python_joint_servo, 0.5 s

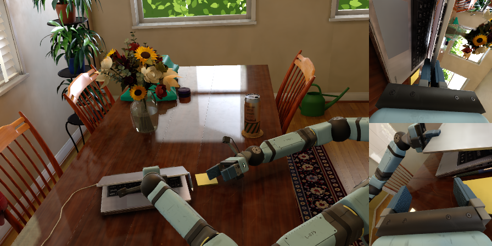R joints 78 -16 -88 62 -38 8 -40, 553 413 826, 8 99 -7, 90 -10 -43, 94. L joints 37 81 -28 87 120 -43 48, 644 631 866, 79 -44 -42, 36 -21 91, 6. Torso joints 17. Camera -342 1194 1606, 73 -53 -43, -61 -79 -6
right.servo_j([1.354, -0.287, -1.534, 1.076, -0.661, 0.146, -0.696])
right.gripper.move(0.094)
left.servo_j([0.645, 1.408, -0.492, 1.521, 2.094, -0.748, 0.833])
left.gripper.move(0.006)
torso.move(0.017)

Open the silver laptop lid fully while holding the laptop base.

right.servo_j([1.354, -0.286, -1.533, 1.078, -0.661, 0.146, -0.696])
left.servo_j([0.666, 1.451, -0.565, 1.654, 1.836, -0.583, 1.185])
left.gripper.move(0.000)
